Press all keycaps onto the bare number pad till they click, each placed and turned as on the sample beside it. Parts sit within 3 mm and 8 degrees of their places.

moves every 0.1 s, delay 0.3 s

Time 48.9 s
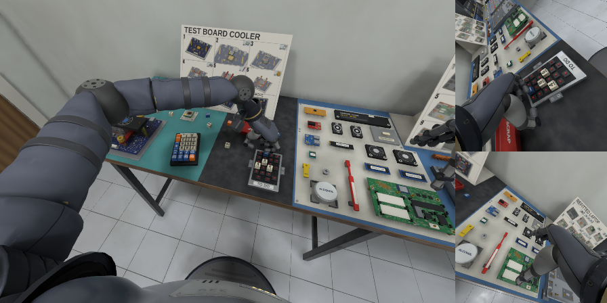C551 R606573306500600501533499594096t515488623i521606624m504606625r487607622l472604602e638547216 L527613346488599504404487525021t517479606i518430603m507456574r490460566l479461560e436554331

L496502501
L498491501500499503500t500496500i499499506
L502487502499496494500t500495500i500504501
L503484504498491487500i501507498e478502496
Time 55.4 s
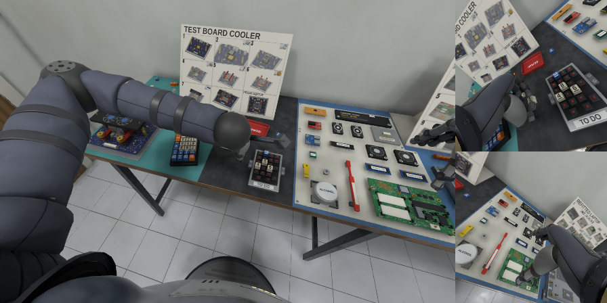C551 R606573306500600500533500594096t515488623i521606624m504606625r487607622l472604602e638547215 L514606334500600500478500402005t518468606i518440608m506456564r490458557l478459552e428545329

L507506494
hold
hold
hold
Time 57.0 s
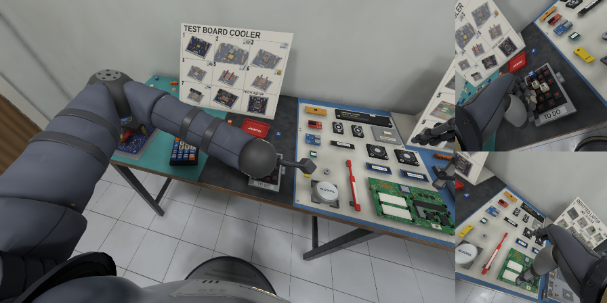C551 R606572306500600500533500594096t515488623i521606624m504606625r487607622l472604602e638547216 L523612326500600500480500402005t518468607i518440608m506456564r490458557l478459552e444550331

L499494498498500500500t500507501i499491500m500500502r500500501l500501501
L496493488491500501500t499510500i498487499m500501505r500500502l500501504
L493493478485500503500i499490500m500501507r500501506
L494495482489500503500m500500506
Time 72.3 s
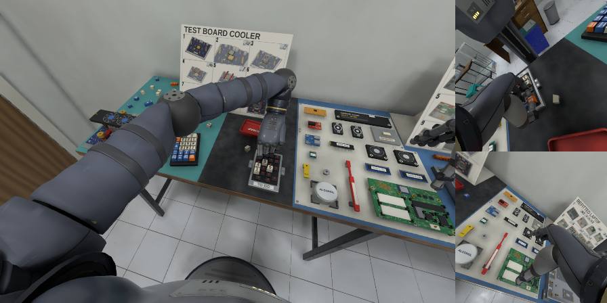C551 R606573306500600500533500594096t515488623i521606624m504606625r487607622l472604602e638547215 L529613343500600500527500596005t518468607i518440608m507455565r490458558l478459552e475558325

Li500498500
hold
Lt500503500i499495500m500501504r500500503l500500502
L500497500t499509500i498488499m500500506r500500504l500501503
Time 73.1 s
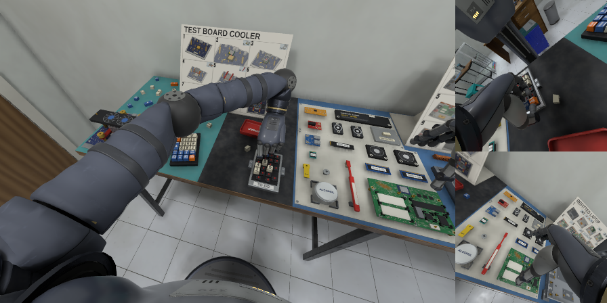C551 R606573306500600500533500594096t515488623i521606624m504606625r487607622l472604602e638547215 L529613343500600500527500596014t518474607i517433608m507456568r490459560l478460554e475558325

Lr499500502l500500502
Li500501500r499500502
hold
Lr500500502l500499501
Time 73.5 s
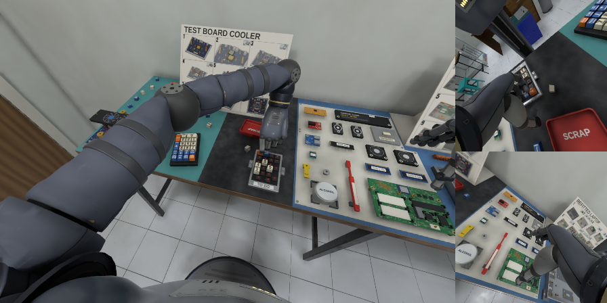C551 R606573306500600500533500594096t515488623i521606624m504606625r487607622l472604602e638547215 L532610350504599514527485595023t517479607i516426607m507457574r490459563l479462558e475554326

hold
Lr500501501
hold
L500501500
L500504500
L500508500501501499500
L500511500
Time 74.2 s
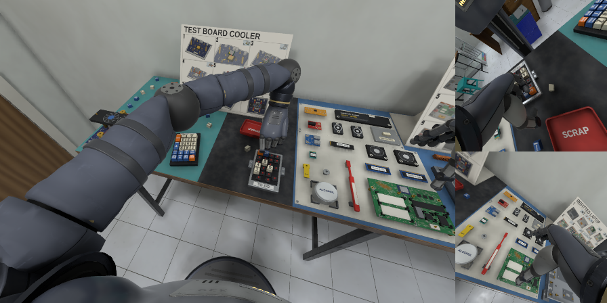C551 R606573306500600500533500594096t515488623i521606624m504606625r487607622l472604602e638547215 L532610351504599515527485595023t517480607i517427607m507457574r490460566l478461559e475554326

L500513501
L500515502i500499502
L500517504i499497504
L500517505
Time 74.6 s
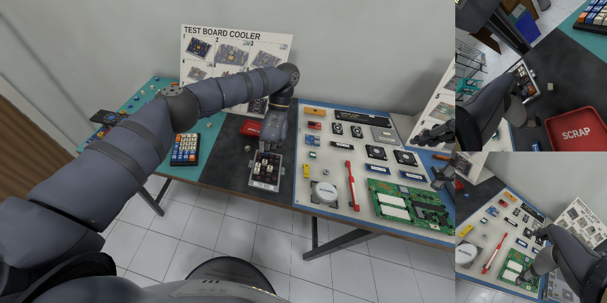C551 R606573306500600501533499594096t515488623i521606624m504606625r487607622l472604602e638547216 L532612351505599515528484595022t517480607i517429605m507457574r490460566l478461559e475555326

Li499495507
Li498494508
Li498493509
L500513505i498492510
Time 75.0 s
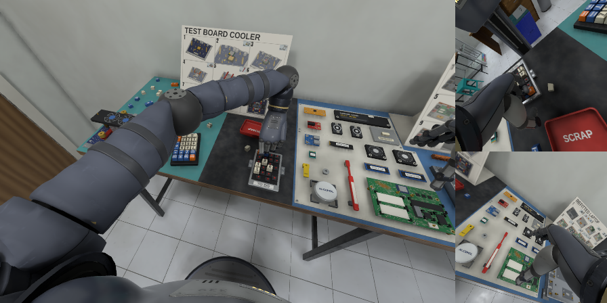C551 R606573306500600501533499594096t515488623i521606624m504606625r487607622l472604602e638547217 L532614351504599514528485595021t517480607i518430602m507457574r490460566l478461559e476557327

L500502504i498491511e495495503
L499492503501499500500t500495500i499498507
L493488497493495501500i500504501
L485485493486491502500t500495500
L477486503490484502500t500497500i501505497
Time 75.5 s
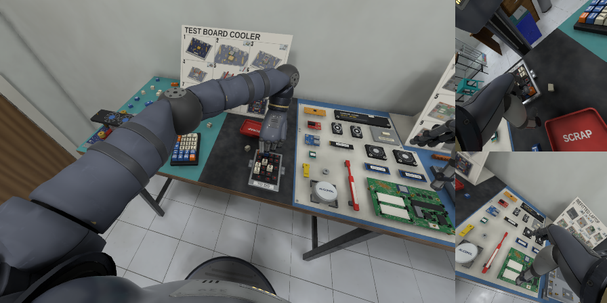C551 R606573306500600501533499594096t515488623i521606624m504606625r487607622l472604602e638547216 L532612351504599514528486595022t517480607i517429608m507457574r490460566l478461559e476555326

L471489518496478501500
L464493530499472500500
L458497535500467500500t500502499i500502499e453499509
L455499536500465500500t500500499i500504499m500500498r500500498l501500498e452498507
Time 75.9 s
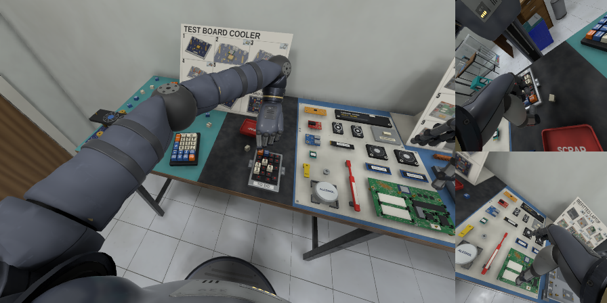C551 R606572306500600500533500594096t515488623i521606624m504606625r487607622l472604602e638547216 L526606349500600501514499599014t517474607i517433608m507457574r490460566l478461559e472554327

L455499536500465500500t500502500i500501500m500499500r501500500l501500500
L456501537501466500500t500498500i500502500m500500499r500500499l500500499
L457503536501467500500i500498501m500500501r500500501l500500501
L462506532500470500500
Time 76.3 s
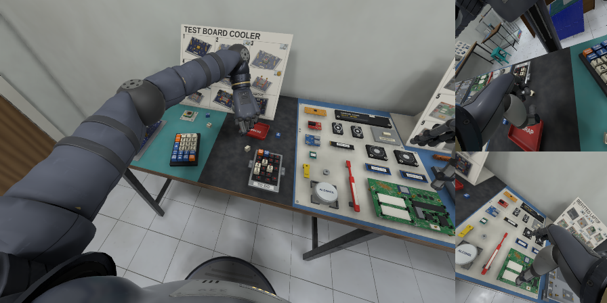C551 R606573306500600500533500594096t515488623i521606624m504606625r487607622l472604602e638547215 L509605363500600500468500595013t517474606i518435607m507457574r490460565l479461559e453554331

L468508526500475500500
L478510518501481500500
L486509511501488500500
L494505505500494500500
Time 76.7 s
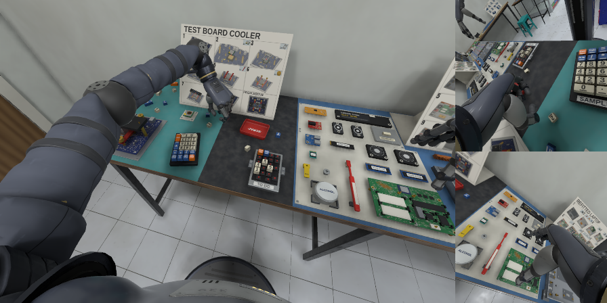C551 R606573306500600500533500594096t515488623i521606624m504606625r487607622l472604602e638547215 L491606378500600500427500568011t517472606i518435608m507457574r490460566l479461559e438556331

hold
L501500500
hold
hold
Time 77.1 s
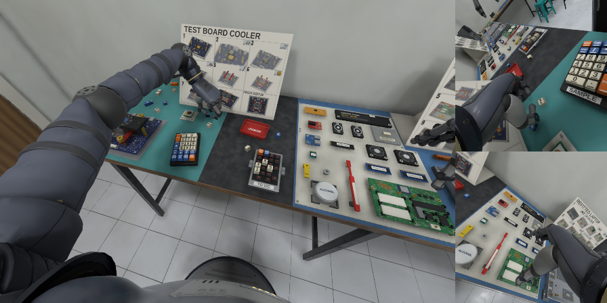C551 R606573306500600500533500594096t515488623i521606624m504606625r487607622l472604602e638547215 L484609384500600500415500552012t517472606i518434608m507457574r490460566l479461559e433558330

L499508497e496499500
L499516495501501500500e493503499
L499520496e495510498
L499520497t501496501i500504500e498513498
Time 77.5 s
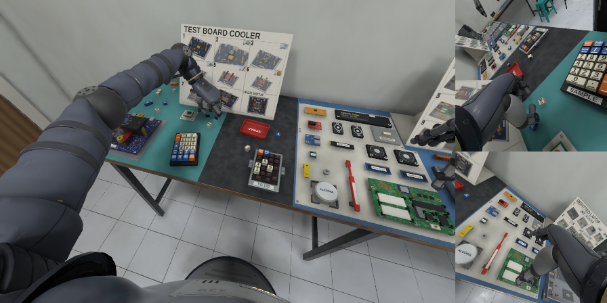C551 R606573306500600500533500594096t515488623i521606624m504606625r487607622l472604602e638547216 L484609384500600500415500552012t517472606i518434608m507457574r490460566l479461559e433558330

L499516498i500505500e500508500
L500510499t500496500i500505500
L500504500t500497500i501505500
Li501505500
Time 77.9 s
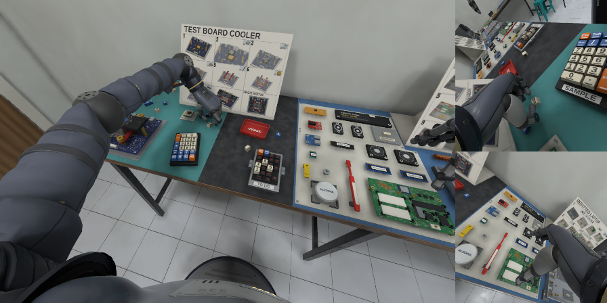C551 R606573306500600500533500594096t515488623i521606624m504606625r487607622l472604602e638547216 L484617383500600501415499553011t517471606i518435608m507457574r490460566l479461559e431561329

Lt500502499i500501499
Lt500499498i500503498m500500498r500500498l500500498
L500499500m500500497r500500497l501500497
L500493500t501496499i501504499m500500497
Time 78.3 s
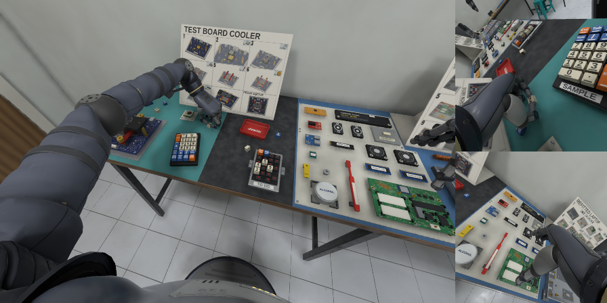C551 R606573306500600500533500594096t515488623i521606624m504606625r487607622l472604602e638547216 L484619383500600501415499553005t517468607i518440609m507457574r490460566l479461559e431562329

L500485499500502500500i501505498m500500497r500500497l501499497
L503474495500508500500m500500497r500500497
L510467488500514500500t500496498m500500497l500500498
L523471472500522500500m500500497r500500497l500500498
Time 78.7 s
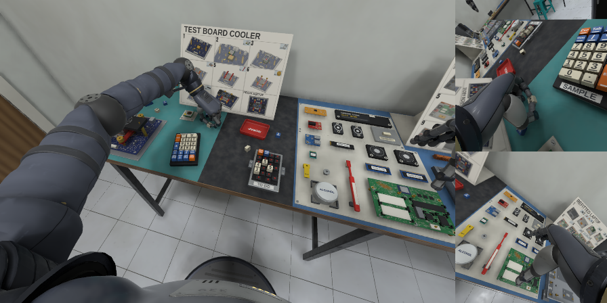C551 R606573306500600500533500594096t515488623i521606624m504606625r487607622l472604602e638547215 L484619382500600501415499553005t518468606i518440608m507457571r490460563l479461557e431561329

L534481456499528500500e508492502
L539491449499531500500m500499498r500499498l500499498e511495501
L541498447500531500500e517499502
L541501446499531500500e524503502
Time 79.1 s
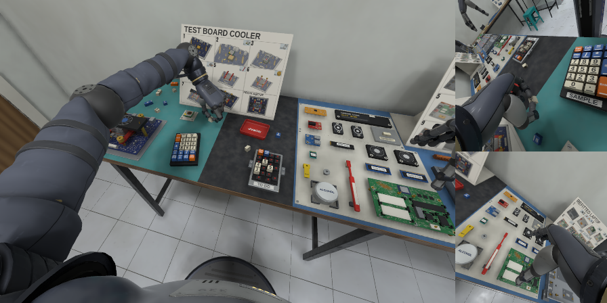C551 R606573306500600500533500594096t515488623i521606624m504606625r487607622l472604602e638547215 L489607376500600501428499569004t518468607i518441608m507457567r490460560l479460554e432557330

L541500446499531500500i501505498m500500499r500499499l500499500e530501502
L541501447499531500500e537502501
L540503448499530500500e540502499
L536507454500527500500
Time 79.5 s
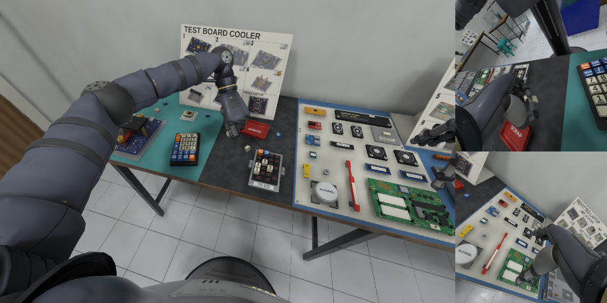C551 R606573306500600500533500594096t515488623i521606624m504606625r487607622l472604602e638547215 L506605354500600501466499594004t518468607i518441608m507456565r490459558l478459552e440556331

L529511462500523500500
L520512474499516500500
L512511484499511500500
L505506493
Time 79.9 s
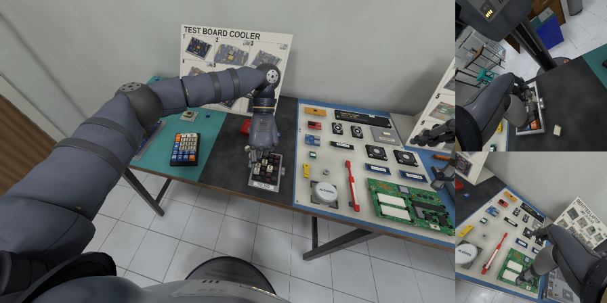C551 R606573306500600500533500594096t515488623i521606624m504606625r487607622l472604602e638547216 L522606332500600501510499600004t518467607i519441609m507456565r490458558l478459552e456556330

L501502497
L500500500500500499500
hold
hold
